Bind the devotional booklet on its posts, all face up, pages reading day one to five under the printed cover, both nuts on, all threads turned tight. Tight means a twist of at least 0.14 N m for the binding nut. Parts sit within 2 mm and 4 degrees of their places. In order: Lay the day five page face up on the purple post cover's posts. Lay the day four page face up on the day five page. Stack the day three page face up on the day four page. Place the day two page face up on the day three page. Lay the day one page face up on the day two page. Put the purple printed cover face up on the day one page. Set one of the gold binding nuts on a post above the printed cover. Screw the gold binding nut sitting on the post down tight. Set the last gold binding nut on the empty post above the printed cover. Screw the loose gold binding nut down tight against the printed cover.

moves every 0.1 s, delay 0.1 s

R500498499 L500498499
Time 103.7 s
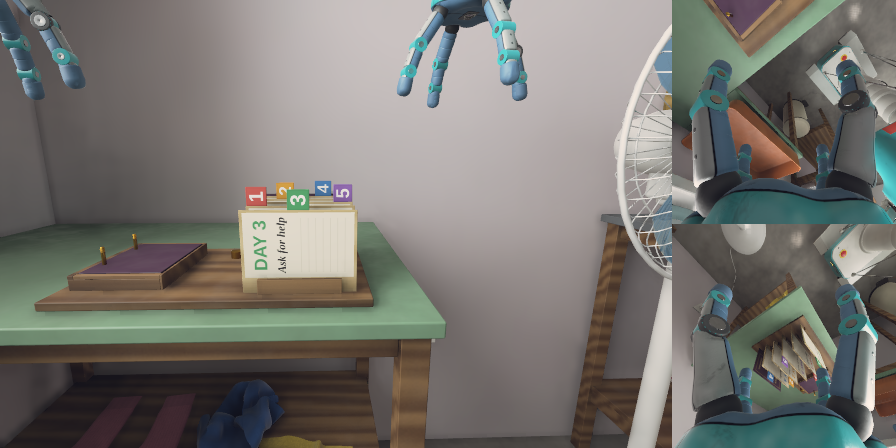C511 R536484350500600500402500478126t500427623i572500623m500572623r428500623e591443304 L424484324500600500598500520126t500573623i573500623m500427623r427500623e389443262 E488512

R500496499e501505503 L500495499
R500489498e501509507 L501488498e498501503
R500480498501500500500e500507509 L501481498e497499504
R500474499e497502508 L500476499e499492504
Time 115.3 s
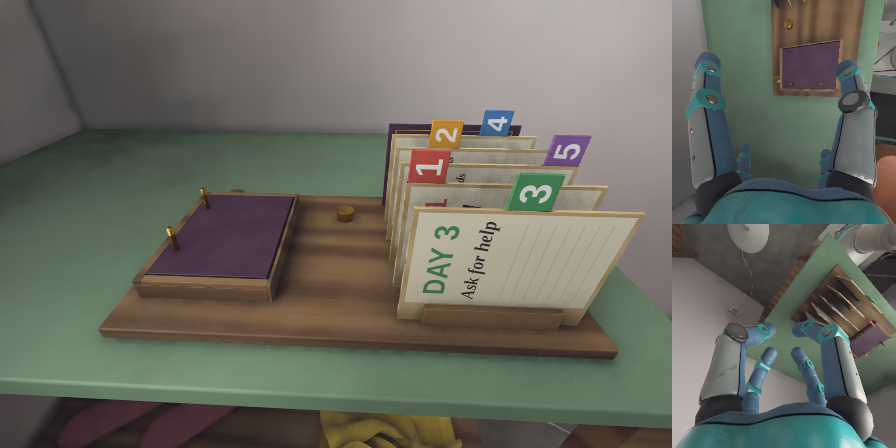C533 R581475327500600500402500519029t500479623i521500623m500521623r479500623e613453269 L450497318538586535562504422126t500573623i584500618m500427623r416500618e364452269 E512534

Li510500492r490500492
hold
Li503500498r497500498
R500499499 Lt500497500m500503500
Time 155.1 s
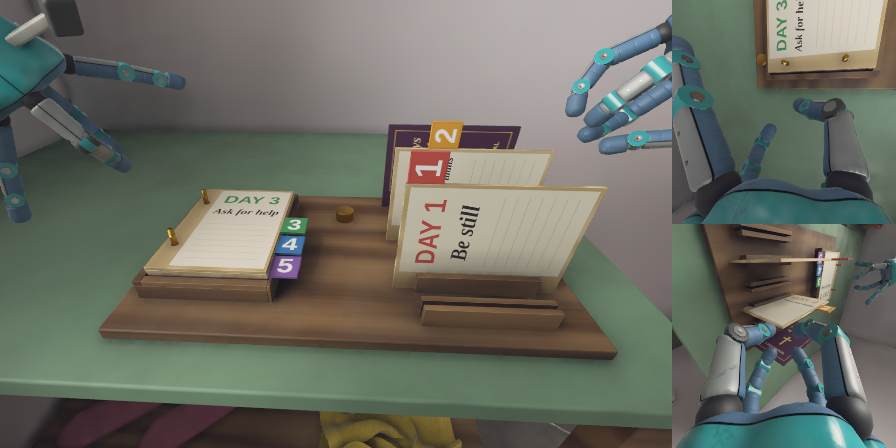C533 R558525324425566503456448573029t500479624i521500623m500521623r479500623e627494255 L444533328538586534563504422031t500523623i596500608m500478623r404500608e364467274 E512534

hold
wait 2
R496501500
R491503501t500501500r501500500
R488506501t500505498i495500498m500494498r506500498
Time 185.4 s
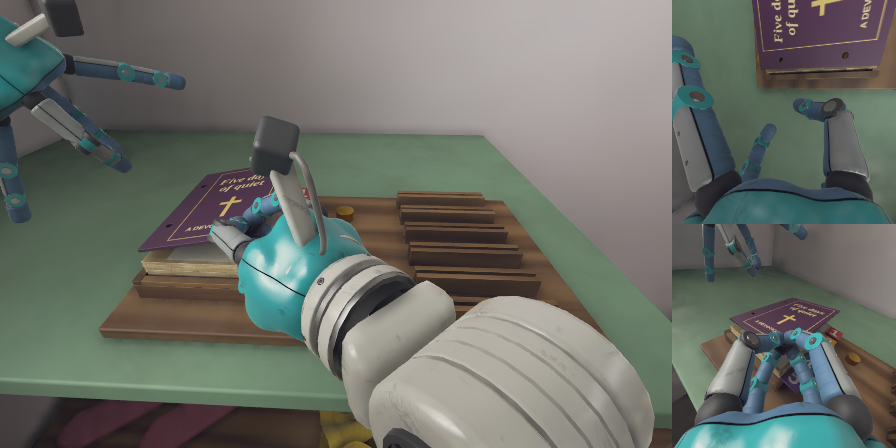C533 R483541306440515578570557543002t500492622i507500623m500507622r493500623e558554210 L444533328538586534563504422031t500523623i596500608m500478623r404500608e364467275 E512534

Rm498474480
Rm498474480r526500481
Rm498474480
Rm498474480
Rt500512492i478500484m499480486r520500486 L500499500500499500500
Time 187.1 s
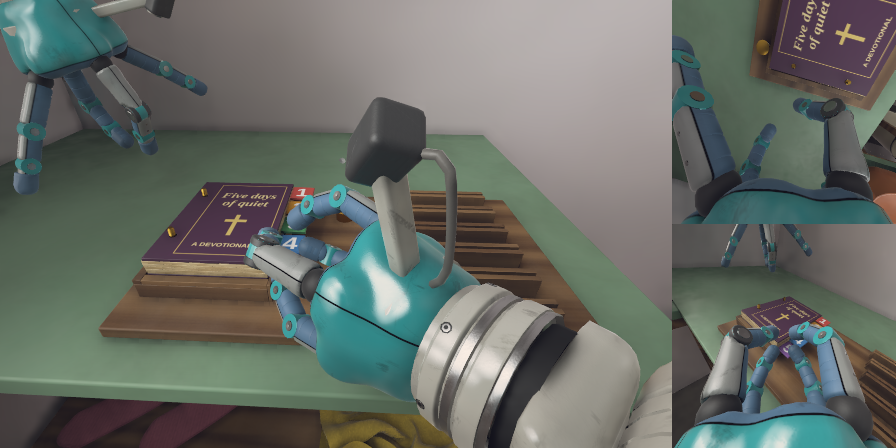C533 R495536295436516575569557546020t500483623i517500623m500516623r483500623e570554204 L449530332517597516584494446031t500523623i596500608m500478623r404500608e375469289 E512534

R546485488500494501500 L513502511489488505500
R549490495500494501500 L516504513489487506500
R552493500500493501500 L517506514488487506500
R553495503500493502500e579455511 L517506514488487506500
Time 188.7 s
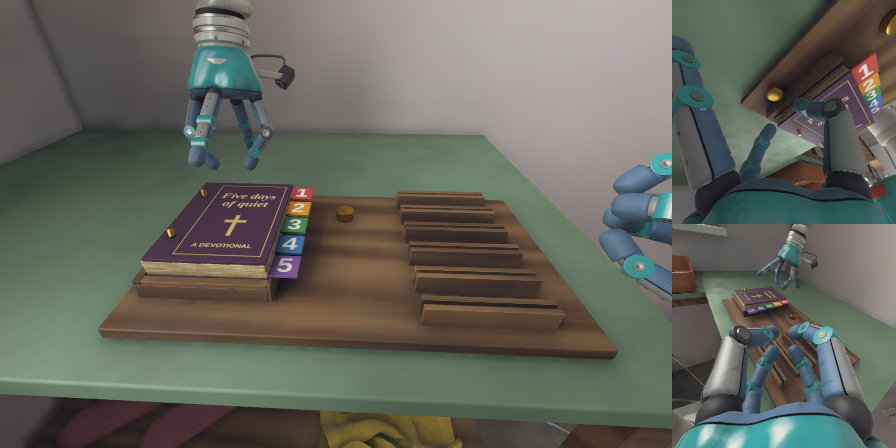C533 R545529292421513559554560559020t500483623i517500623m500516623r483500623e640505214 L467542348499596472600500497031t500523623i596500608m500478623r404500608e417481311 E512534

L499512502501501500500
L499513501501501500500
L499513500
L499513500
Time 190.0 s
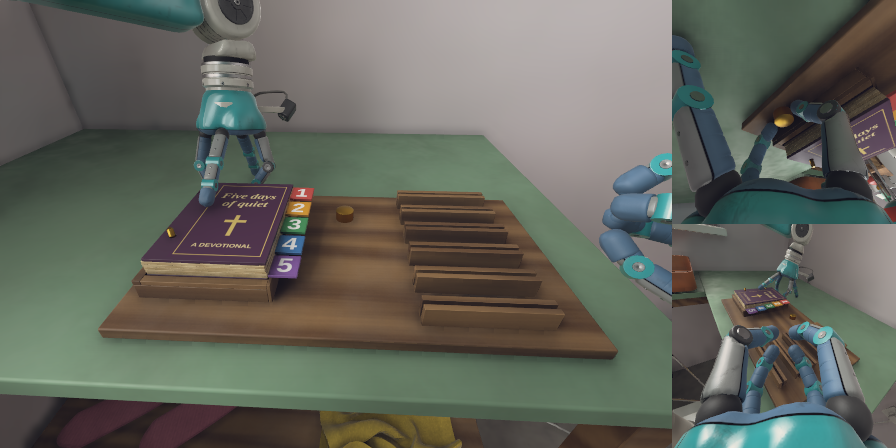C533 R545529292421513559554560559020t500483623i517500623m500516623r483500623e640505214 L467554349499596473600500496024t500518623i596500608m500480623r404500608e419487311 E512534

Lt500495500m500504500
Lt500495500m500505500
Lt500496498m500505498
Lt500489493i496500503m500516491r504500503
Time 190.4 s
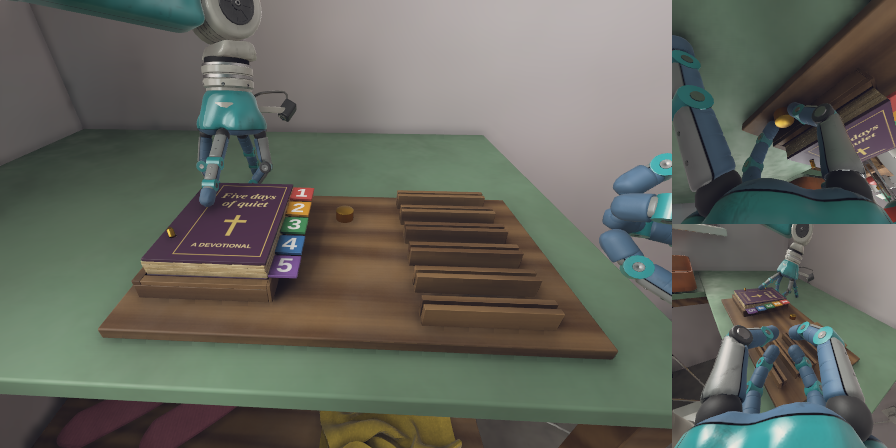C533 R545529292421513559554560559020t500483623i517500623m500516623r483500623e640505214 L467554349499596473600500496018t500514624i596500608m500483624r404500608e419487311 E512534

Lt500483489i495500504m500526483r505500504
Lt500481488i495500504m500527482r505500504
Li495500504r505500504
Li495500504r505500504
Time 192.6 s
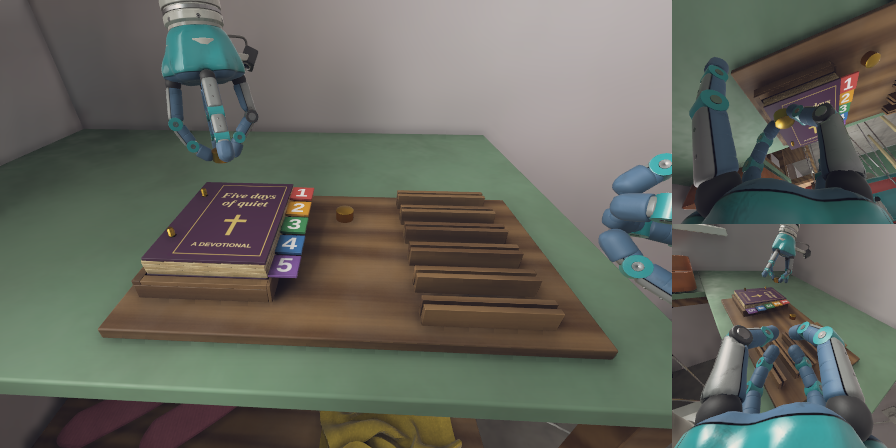C533 R545529293421513559554560559020t500483623i517500623m500516623r483500623e640505214 L466537344511596475592500539015t500513622i576500622m500485622r417500619e404478308 E512534

L496495477500453500500
L496499475499454499500
L496500475499455499500
L497500475499455500500
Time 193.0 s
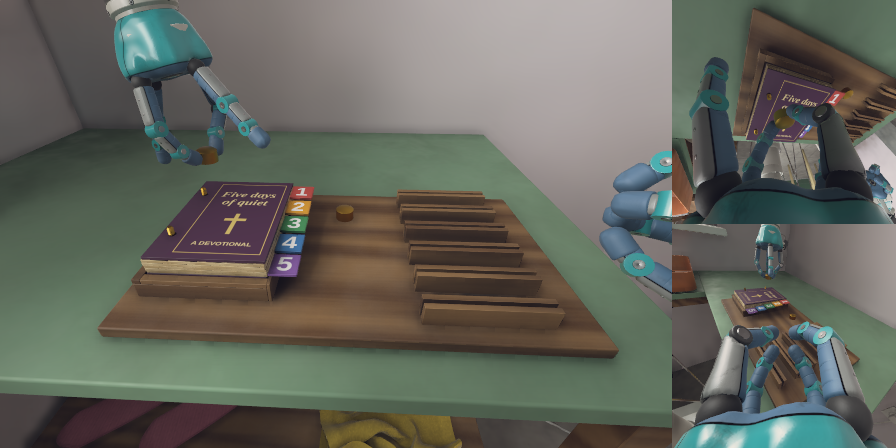C533 R545528293421513559554560559020t500483623i517500623m500516623r483500623e640505214 L465534335524596489545499589015t500513622i576500622m500485622r417500619e390473301 E512534

L498500475499455500500
L497500474499454500500
L497501474499454500500
L498500475500455500500
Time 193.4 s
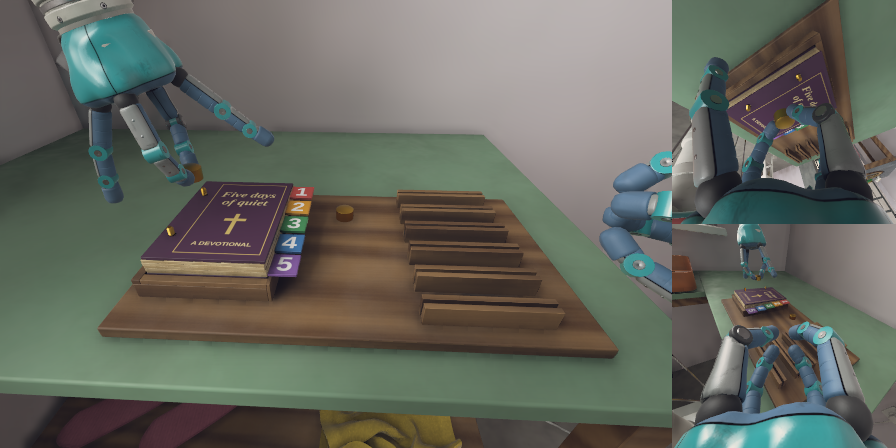C533 R545528293421513559554560559020t500483623i517500623m500516623r483500623e640505214 L463535324527596506479500598015t500513622i576500622m500485622r417500619e382471296 E512534

L498500480500457500500e502501502
L499500485500462500500e508502506
L500499490499474500500
L500499495499486500500
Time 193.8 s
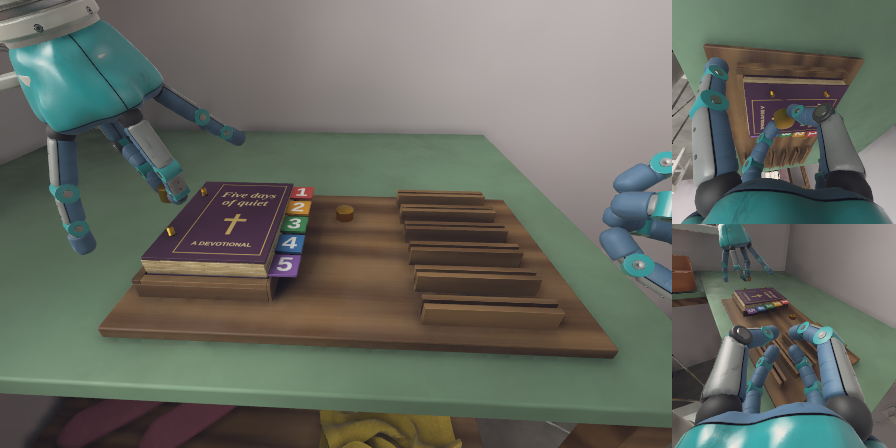C533 R545528293421513559554560559020t500483623i517500623m500516623r483500623e640505214 L462536315516596522420500561015t500513622i576500622m500485622r417500619e383471296 E512534

hold
L500499499
L500499499500500500500
hold
L499500499
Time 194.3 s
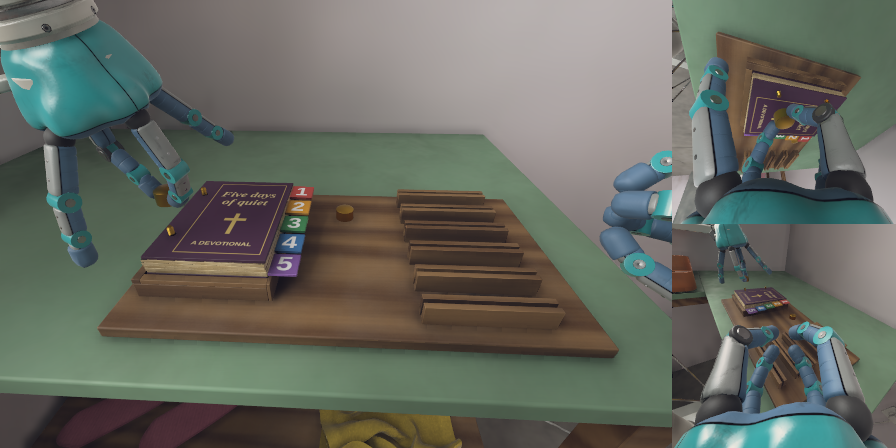C533 R545528293421513559554560559020t500483623i517500623m500516623r483500623e640505214 L462536314514596523414500550015t500513622i576500622m500485622r417500619e384472297 E512534

L497504499
L495508498
L495510498
L497510499
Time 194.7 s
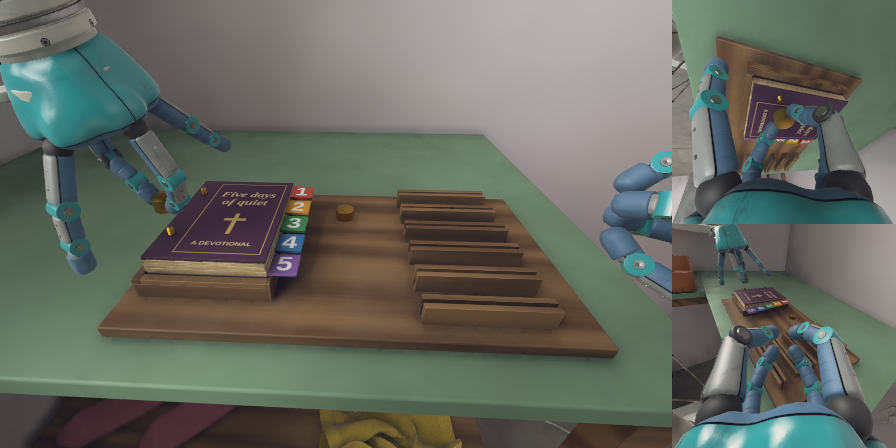C533 R545528293421513559554560559020t500483623i517500623m500516623r483500623e640505214 L461538313514596523413500550015t500513622i576500622m500485622r417500619e383473296 E512534

L499508499
L500504499
L500503499
L499503499
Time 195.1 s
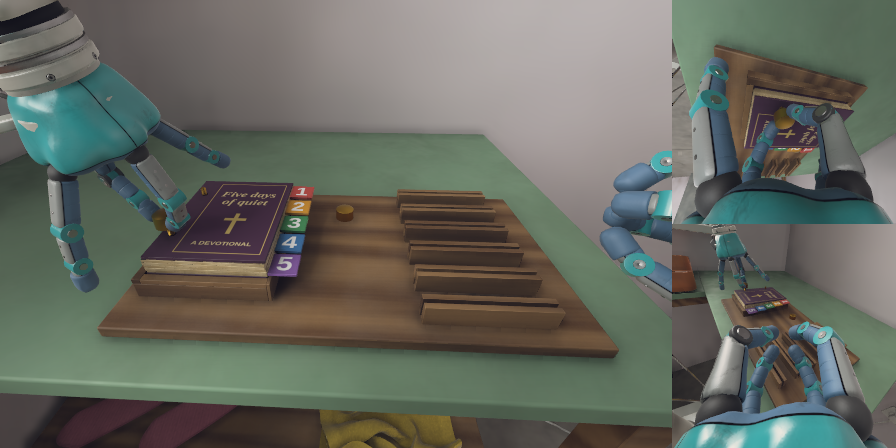C533 R545528293421513559554560559020t500483623i517500623m500516623r483500623e640505214 L460541313514596523414500550015t500513622i576500622m500485622r417500619e382475296 E512534

L499503500
L500502500
L500501499
hold
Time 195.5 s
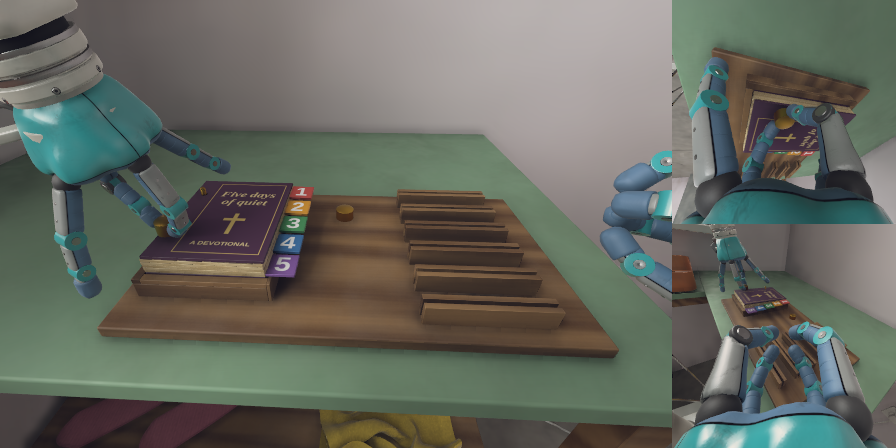C533 R545528293421513559554560559020t500483623i517500623m500516623r483500623e640505214 L460543313514596523413500550015t500513622i576500622m500485622r417500619e382476296 E512534

hold
L500499499500514500500
L500499500500530500500
L499499501500541499500e490488492
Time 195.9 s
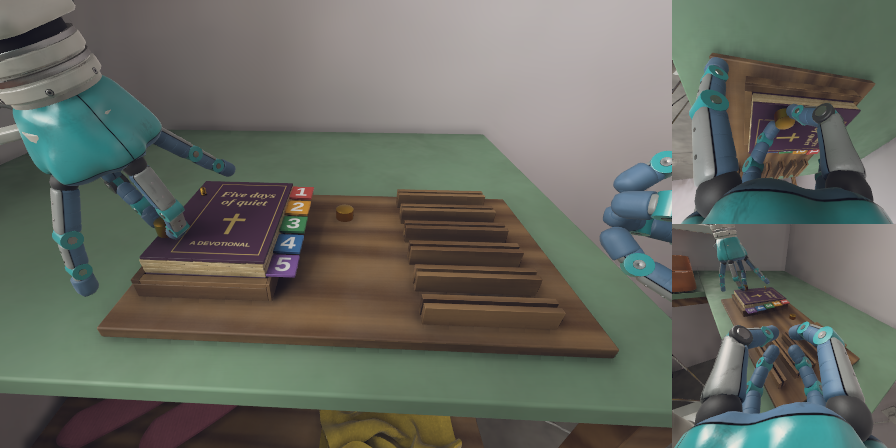C533 R545528293421513559554560559020t500483623i517500623m500516623r483500623e640505214 L460543313517596521422500562015t500513622i576500622m500485622r417500619e382476295 E512534

L499499501500546499500t500485491m500522487r499500499
L499499501500541500500t500494497m500509496
L500499500500533500500t500501500m500499500r499500500
L500499500501519500500t500502500m500498500
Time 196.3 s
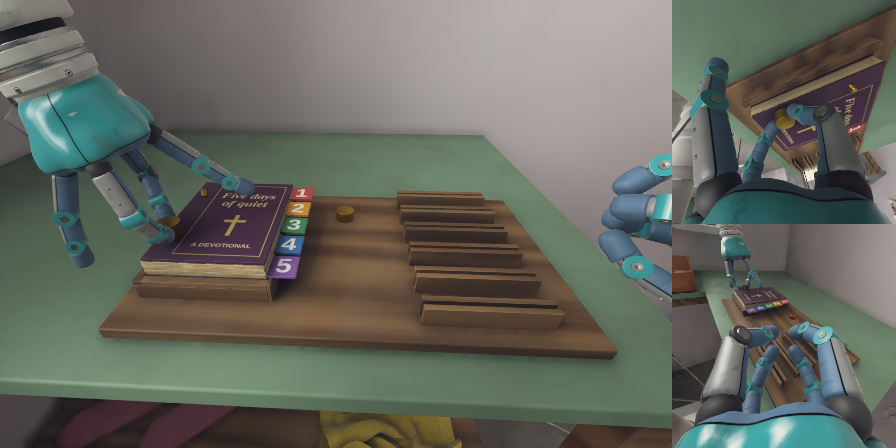C533 R545529293421513559554560559020t500483623i517500623m500516623r483500623e640505214 L460544314526596507471501596016t500514623i576500622m500484622r419500620e379472293 E512534

L500499500501507500500t500503500m500497500
L500498499t500503500m500496500
L500497499t500506500i509500495m500495500r494500496
L500495500i512500493m500497500r491500494
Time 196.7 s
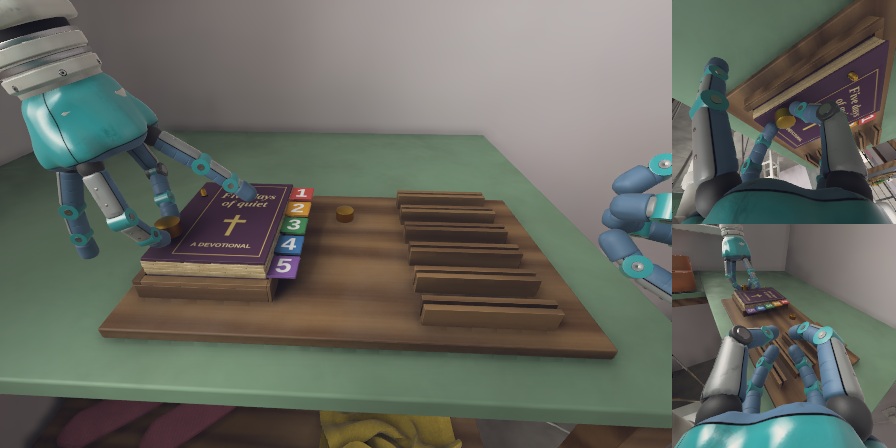C533 R545529293421513559554560559020t500483623i517500623m500516623r483500623e640505214 L460544313527596505483500599024t500518623i576500622m500481622r417500618e379472293 E512534

L500492500i512500493
L500488500i511500492r495500496
L500485500500499500500i510500493m500499500
L500487499499488502500r497500497
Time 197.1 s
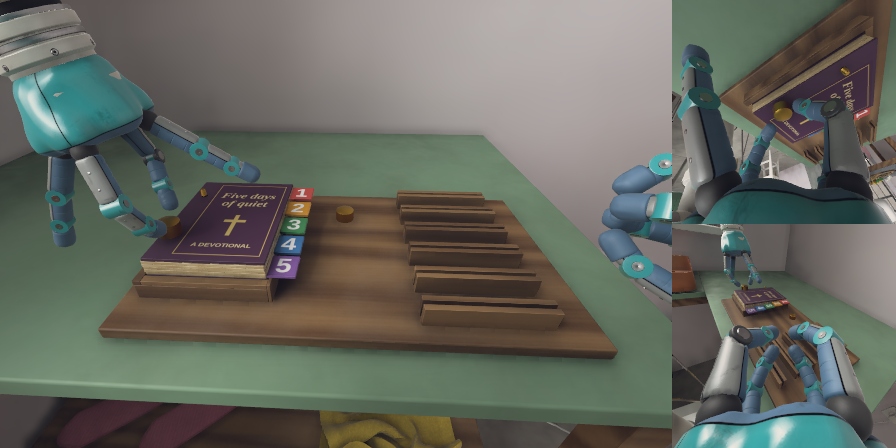C533 R545529293421513559554560559020t500483623i517500623m500516623r483500623e640505214 L460540314527596505482500598030t500522623i590500614m500478622r410500614e379471292 E512534

L501490498498474504500r497500497e507494506
L502493498497465506500i502500498r496500497e513495511
L503496499495461508500r497500497e519499515
L503499500493460509500e522502517
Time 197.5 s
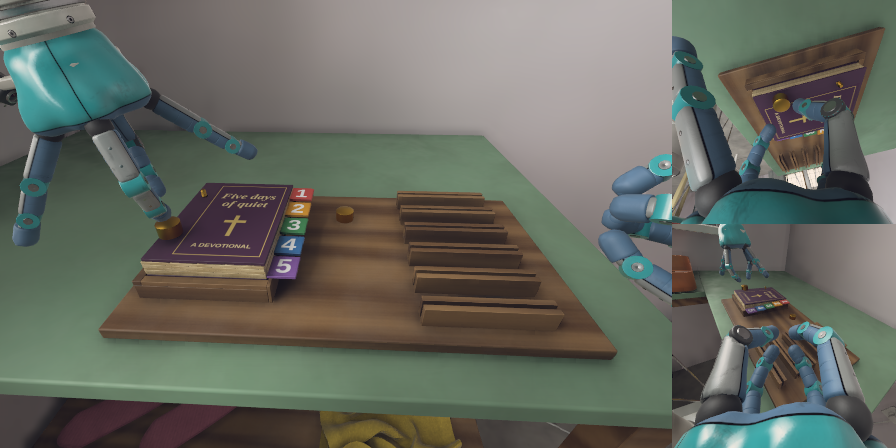C533 R545529293421513559554560559020t500483623i517500623m500516623r483500623e640505214 L461537313519598510451501587031t500522623i595500609m500478622r410500614e381468295 E512534

L502499500492459508500r497500497
L502498500492459506500
L501498501492461505500r496500497
L501499500494475503500
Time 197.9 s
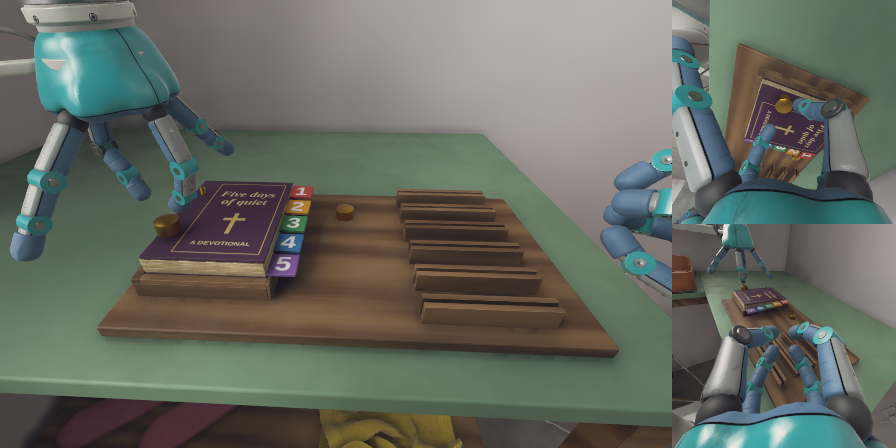C533 R545528293421513559554560559020t500483623i517500623m500516623r483500623e640505214 L461536313502600503407500537031t500522623i596500609m500478622r410500613e389468301 E512534

L501499500498490501500r497500498
L500499499r497500497
Lr497500497
Lm500500501
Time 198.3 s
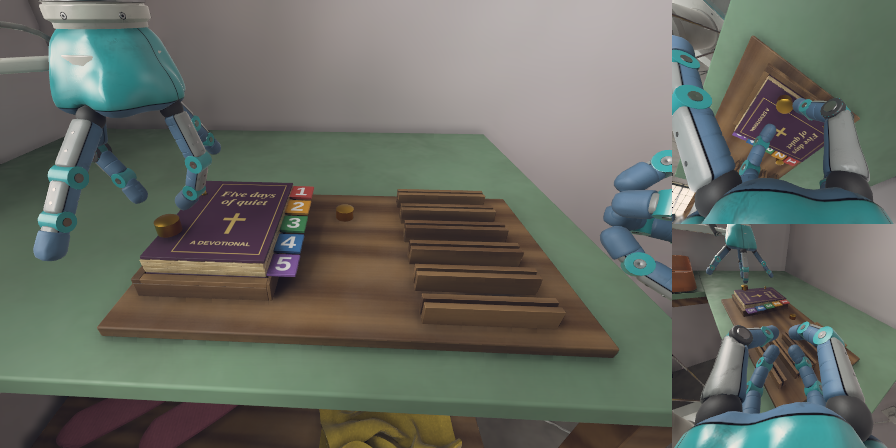C533 R545528293421513559554560559020t500483623i517500623m500516623r483500623e640505214 L461536313500600500402500522031t500522623i596500609m500478622r406500611e391469302 E512534

Lt500506503i498500503m500494503r501500501
Lt500522505i491500507m500479505r509500507
Lt500538503i482500512m500462503r517500512
Lt500538499i479500513m500458498r520500512
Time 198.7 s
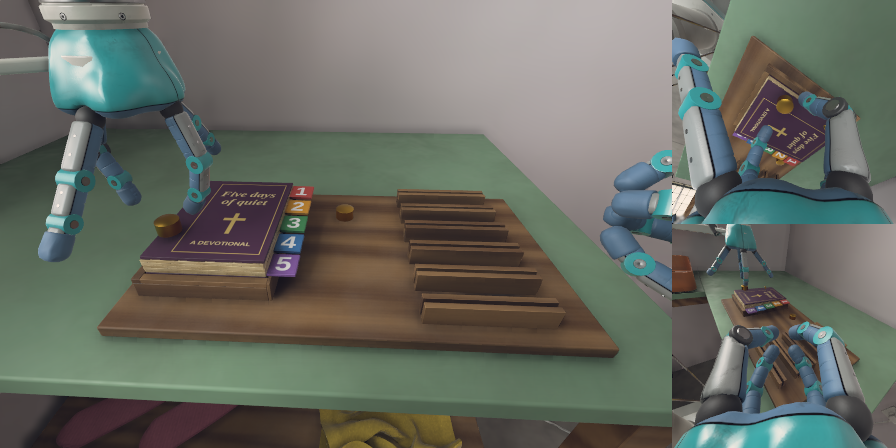C533 R545528293421513559554560559020t500483623i517500623m500516623r483500623e640505214 L461536313500600500402500522058t500536627i591500613m500465627r409500613e391469302 E512534

Lt500529495i486500507m500469495r515500508
Li494500502
Li500500499
Li503500497
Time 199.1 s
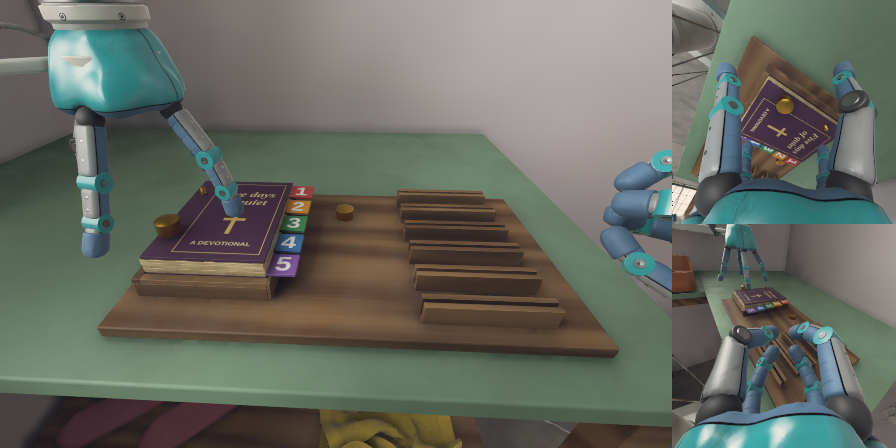C533 R545528293421513559554560559020t500483623i517500623m500516623r483500623e640505214 L461536313500600500402500522126t500571624i570500626m500430624r426500623e391469302 E512534

Lt500497500i500500497m500502500r504500500
Lt500487500i491500497m500511500r512500500
Lm500512500r512500500
Lt500490500i491500499m500510500r511500500
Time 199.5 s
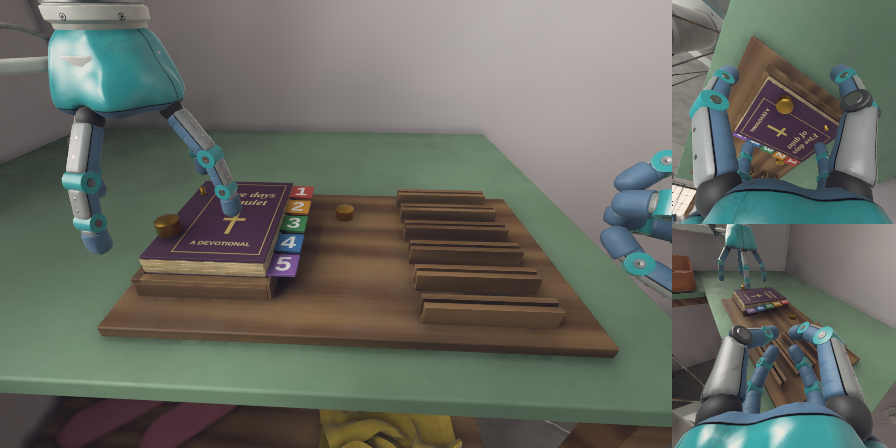C533 R545528293421513559554560559020t500483623i517500623m500516623r483500623e640505214 L461536313500600500402500522115t500564624i564500624m500435624r435500624e391469302 E512534

Lt500494499i489500499m500510499r511500499
Lt500495500i488500500m500510500r511500500
Lt500495500i488500500m500511500r511500500
Lt500494500i488500500m500512500r512500500
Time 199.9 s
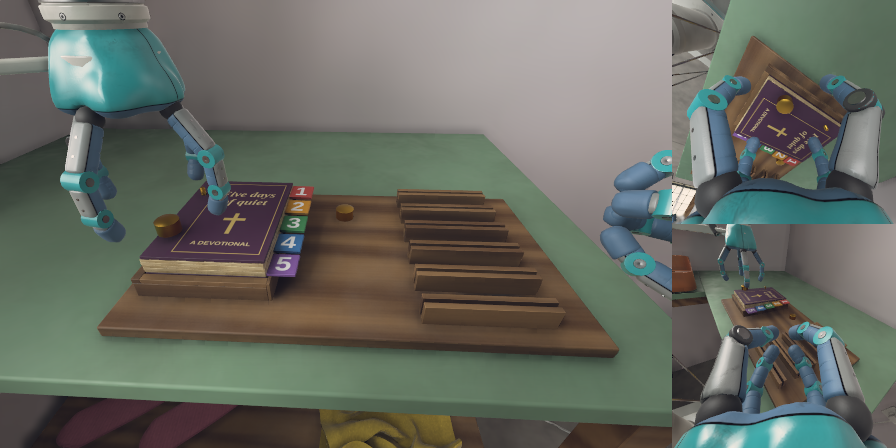C533 R545528293421513559554560559020t500483623i517500623m500516623r483500623e640505214 L461536313500600500402500522094t500555623i551500623m500448623r448500623e391469302 E512534

Lt500493500i488500500m500511500r512500500
Lt500492500i488500500m500512500r512500500
Lt500492500i488500500m500512500r512500500
Lt500492500i488500500m500512500r512500500
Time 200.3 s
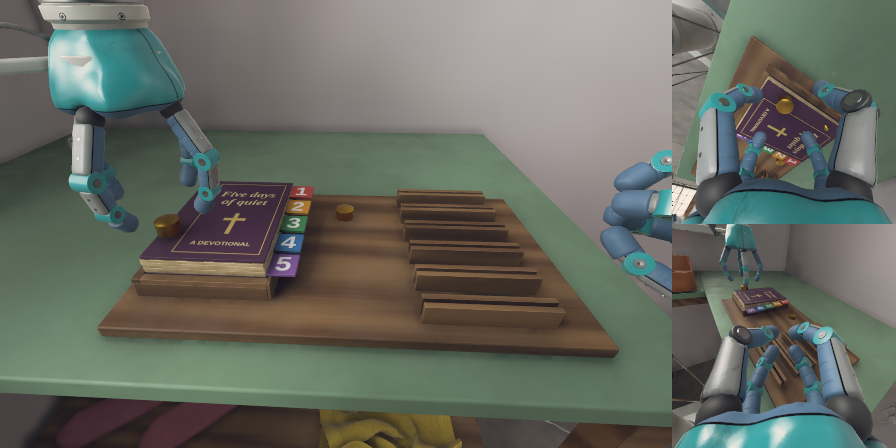C533 R545528293421513559554560559020t500483623i517500623m500516623r483500623e640505214 L461536313500600500402500522075t500548623i539500623m500459624r460500623e391469302 E512534

Lt500489500i488500500m500513500r512500500
Lt500488500i495500500m500511500r507500500
Lt500488500i495500500m500506500r506500500
Lt500487500i496500500m500504500r504500500
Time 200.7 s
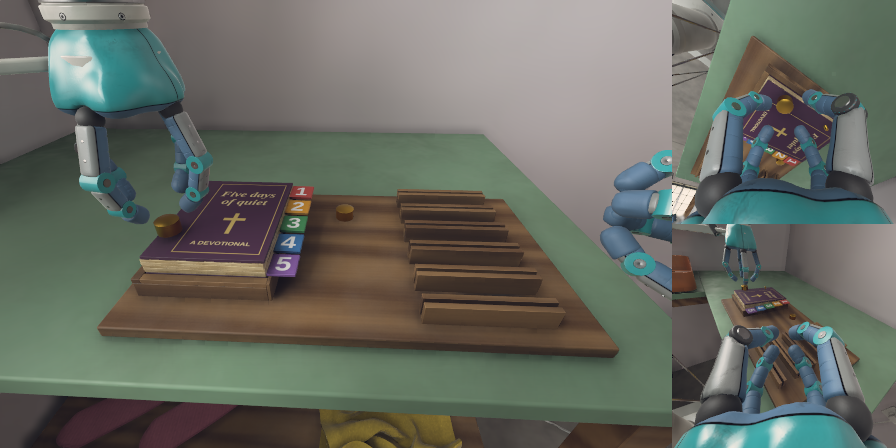C533 R545528293421513559554560559020t500483623i517500623m500516623r483500623e640505214 L461536313500600500402500522048t500535623i526500623m500473624r473500623e391469302 E512534

Lt500496498i491500497m500509497r509500497
Lt500497500i498500500m500502500r502500500
Lt500495499i495500498m500506498r506500498
L500500500t500488496i487500494m500513494r513500494
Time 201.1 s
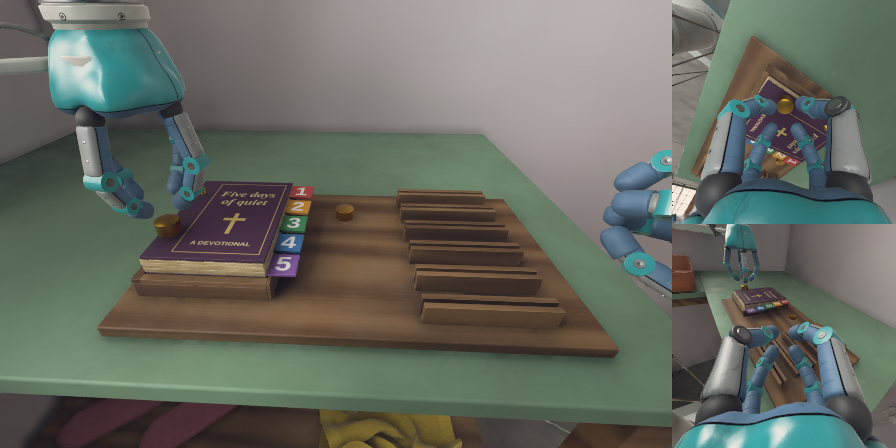C533 R545528293421513559554560559020t500483623i517500623m500516623r483500623e640505214 L461536313500600500402500522032t500525623i521500622m500480623r479500622e391469302 E512534

Lt500499500i500500501m500499500r499500500
L499501499i506500502m500493502r494500502
L499501499r491500504
L500501499t500501501
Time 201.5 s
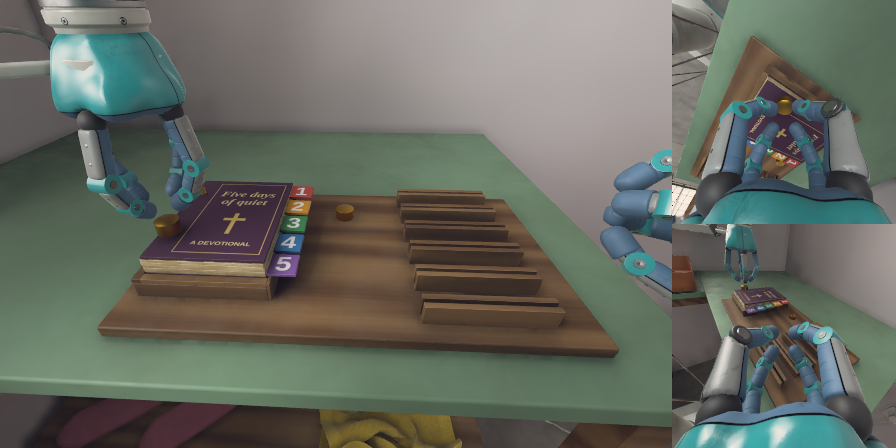C533 R545528293421513559554560559020t500483623i517500623m500516623r483500623e640505214 L461537313500600500402500522028t500522622i519500622m500481622r481500622e391470302 E512534

L500501499i502500501
hold
hold
L500499500
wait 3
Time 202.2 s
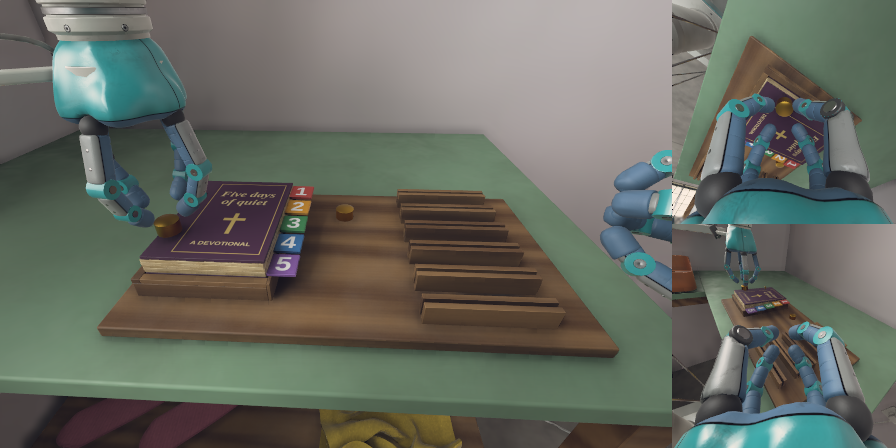C533 R545528293421513559554560559020t500483623i517500623m500516623r483500623e640505214 L461538314500600500402500522031t500522623i523500623m500478623r478500623e391470302 E512534

hold
L499504498
L498509498
L498511498
L500509499500501499500
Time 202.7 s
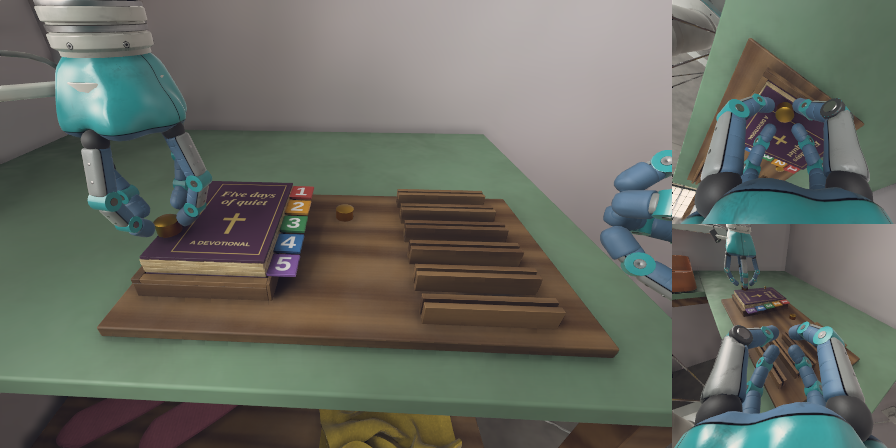C533 R545528293421513559554560559020t500483623i517500623m500516623r483500623e640505214 L461541313500600500402500522031t500522623i523500623m500478623r478500623e391471302 E512534

L500505500
L499501500500500500500
hold
L500499499t500496500i496500500m500504500r505500500
Lt500495500i495500500
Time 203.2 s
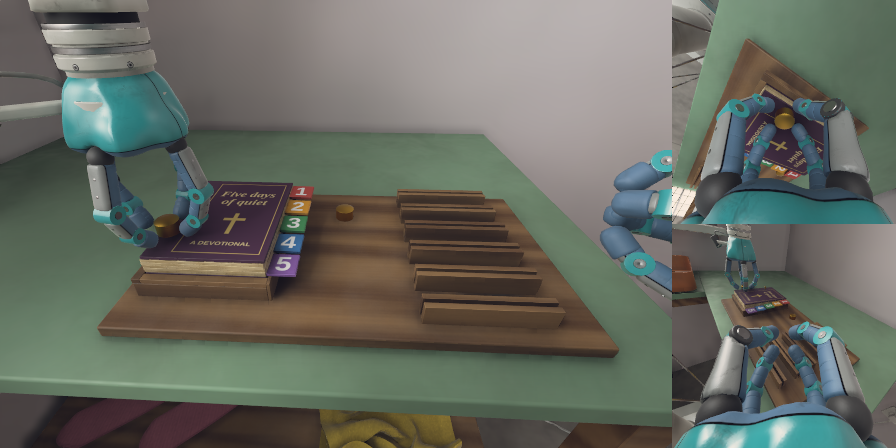C533 R545528293421513559554560559020t500483623i517500623m500516623r483500623e640505214 L461543313500600500403500523031t500522623i523500623m500478623r478500623e391473302 E512534

Lt500495500i495500500m500505500r506500500
Lt500495500i495500500m500505500r506500500
Lt500495500i495500500m500505500r501500500
Lt500500499i494500500m500505500
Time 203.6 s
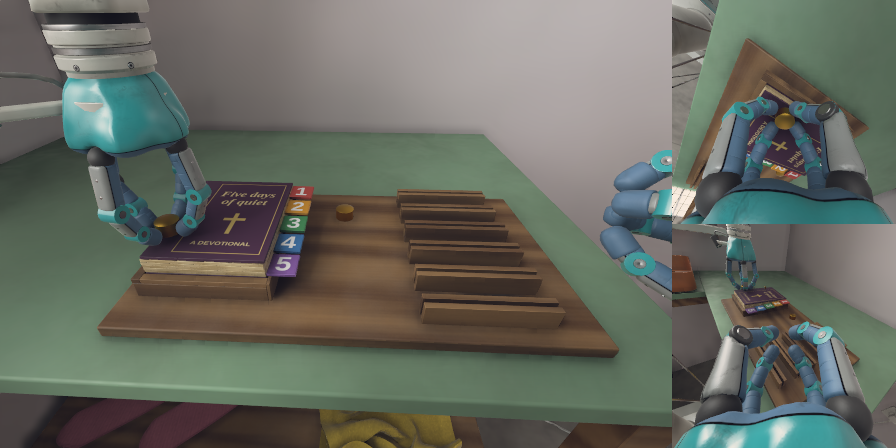C533 R545528293421513559554560559020t500483623i517500623m500516623r483500623e640505214 L461543313500600500403500523022t500517623i518500623m500482623r482500624e391473302 E512534

Lt500501500i494500500m500501500
Lt500495498i495500497m500505497r507500497
Lt500487494i486500491m500515491r518500491
Lt500483492i480500487m500521488r524500487
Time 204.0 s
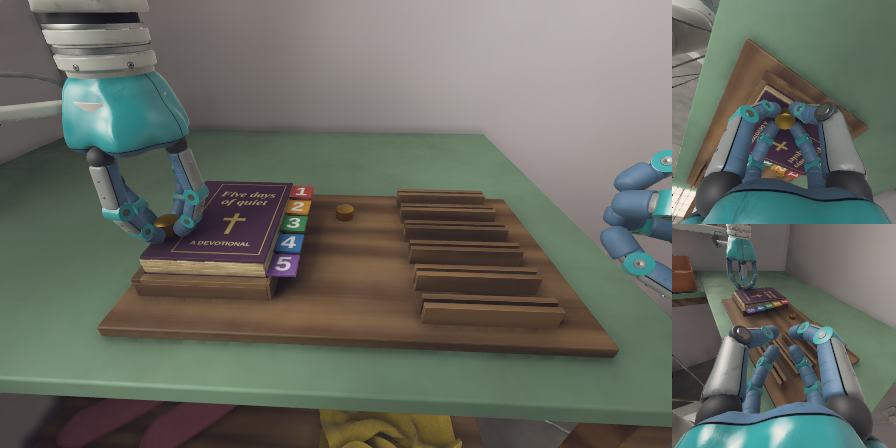C533 R545528293421513559554560559020t500483623i517500623m500516623r483500623e640505214 L461543313500600500403500523019t500516623i514500624m500484623r482500624e391473302 E512534

Lt500485492
Lr522500488
hold
Lr521500488
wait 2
L500498500500514500500t500484491i478500486m500523486r524500486
L500498500500530500500t500483490i477500485m500524485r525500485e502494501
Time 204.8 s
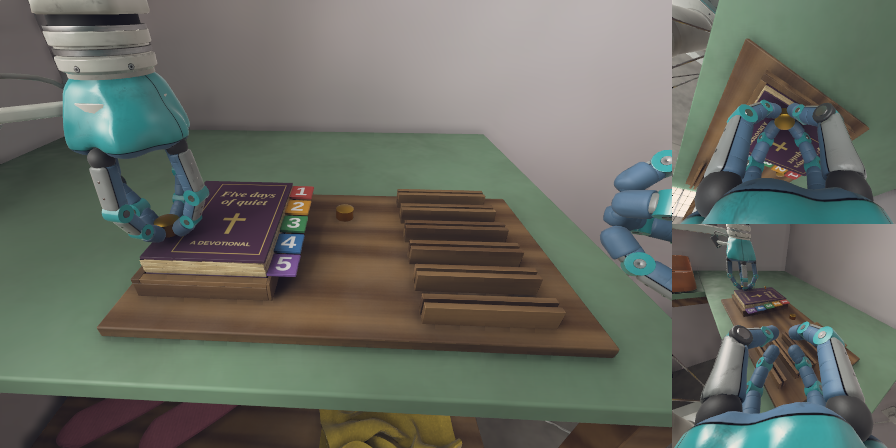C533 R545528293421513559554560559020t500483623i517500623m500516623r483500623e640505214 L461543313500600500403500523015t500514623i513500623m500485623r484500623e391473302 E512534

L500499499500544500500
L500498499500553500500
L500498499500557500500
L500498499500558500500
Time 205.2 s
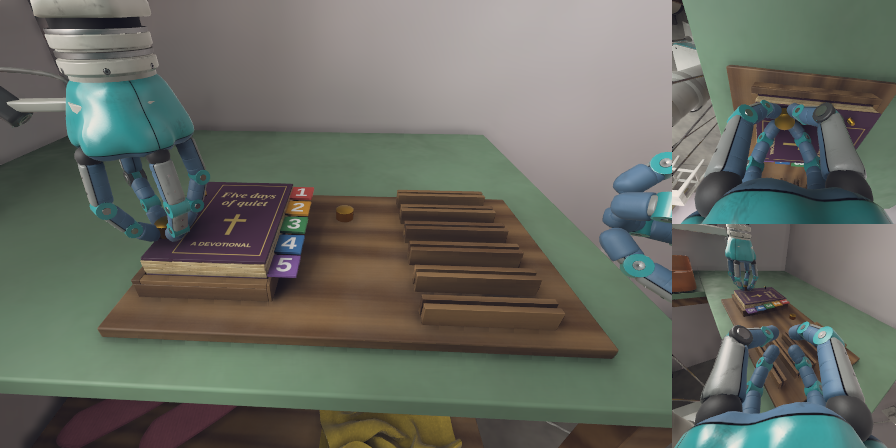C533 R545529293421513559554560559020t500483623i517500623m500516623r483500623e640505214 L461544313500600500433500574015t500514623i513500623m500485622r484500623e392472302 E512534

L500498499500559499500
L500498499500559499500t500481488i474500482m500526483r528500482e501496500
L500498498500558500500t500479486i471500479m500529480r531500479
L500498498500558500500t500477484i469500476m500531477r533500476
